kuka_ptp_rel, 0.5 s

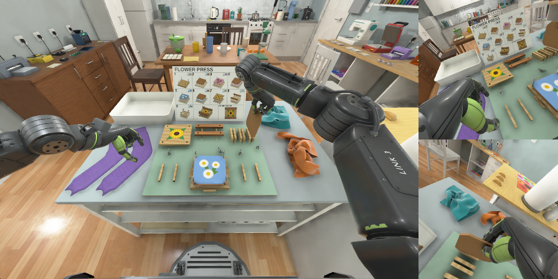R joints 94 18 -88 58 60 -109 126, 628 -215 975, 14 7 -99, 1 -100 -7, 0, tips 15 38 124, 25 52 126, 6 54 125, -9 40 61, -21 40 55. L joints 68 83 -64 131 73 -57 59, 417 252 960, 0 -35 -94, -100 -1 0, 36, tips 15 -12 125, 15 -81 125, 6 -43 75, -10 -40 66, -22 -39 60. Torso joints 370. Base. Head 0 46. Camera 104 2 1340, 69 0 -72, 0 -100 0

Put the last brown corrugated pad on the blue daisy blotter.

R: PTP_REL {A1 -2.85, A2 14.93, A3 11.67, A4 17.89, A5 19.49, A6 6.93, A7 9.14}
R: GRIP(0.0)
R: SET_ring({ring_x -0.9, ring_y -0.1, ring_z -2.2})
R: SET_little({little_x -0.6, little_y 1.4, little_z -3.2})
L: PTP_REL {A1 0.27, A2 -0.07, A3 0.20, A4 0.01, A5 0.35, A6 -0.37, A7 -0.03}
L: GRIP(36.3)
SET_torso({t1 -1.9})
